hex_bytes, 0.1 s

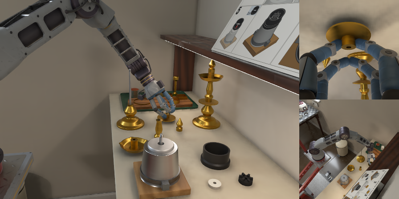R 89 387 945, 57 77 -29, 45 0 89, 19, tips 18 -18 146, 18 17 146, -18 5 142, -18 -6 142. Base. Camera 426, 1 33 94, 100 -2 0

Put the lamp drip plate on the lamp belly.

7C47FD7B7800800800F5F80080080080081980080081680C8007E880C800800800
